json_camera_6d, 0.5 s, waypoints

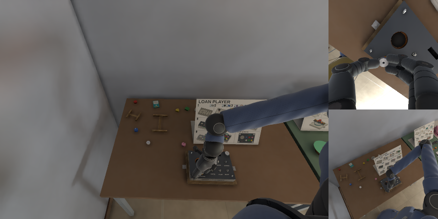R 199 328 838, 0 68 74, 80 -44 40, 13, tips 0 -20 159, 15 16 160, -15 16 160. Base. Camera 923, 0 -67 -74
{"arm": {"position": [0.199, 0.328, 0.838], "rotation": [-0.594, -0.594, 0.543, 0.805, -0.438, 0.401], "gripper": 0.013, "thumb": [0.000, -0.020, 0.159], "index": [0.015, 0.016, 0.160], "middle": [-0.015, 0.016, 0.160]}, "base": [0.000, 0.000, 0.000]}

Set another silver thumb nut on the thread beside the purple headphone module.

{"arm": {"position": [0.156, 0.336, 0.835], "rotation": [-0.749, -0.487, 0.448, 0.662, -0.552, 0.507], "gripper": 0.000, "thumb": [0.000, -0.015, 0.156], "index": [0.015, 0.013, 0.158], "middle": [-0.015, 0.010, 0.157]}, "base": [0.000, 0.000, 0.000]}
